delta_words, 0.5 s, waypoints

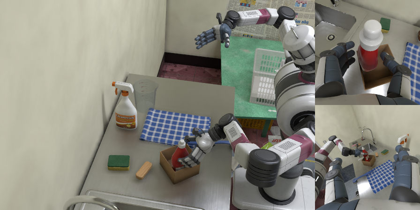R 274 931 1489, -50 7 -86, -83 24 50, 126, tips 0 -75 145, 23 74 147, 0 74 147, -23 74 147. L 126 1172 1018, -78 60 -15, -18 0 98, 63, tips 0 42 145, 23 -39 147, 0 -39 147, -23 -40 147. Camera 1317, 1 66 75, 100 -2 0

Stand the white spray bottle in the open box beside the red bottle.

R right 0 L right 22 up 22 away 7 tipaway 0 open 1i500500500m500499500r500500500
